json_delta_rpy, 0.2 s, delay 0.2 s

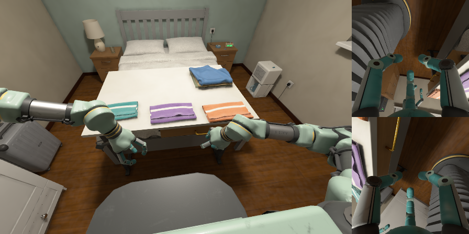R 414 -219 866, 33 21 -92, -94 15 -31, 41, tips 0 -28 147, 24 14 146, -25 14 146. L 375 116 915, -13 -31 -94, 83 48 -27, 40, tips 0 28 147, 24 -14 147, -24 -14 147. Base. Head -8 48. Camera 104 -12 1433, 66 -9 -74, -14 -99 0

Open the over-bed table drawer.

{"right": {"position": {"x": 7.6, "y": -8.3, "z": -8.8}, "rotation": {"roll": -0.9, "pitch": -3.7, "yaw": 2.4}}}
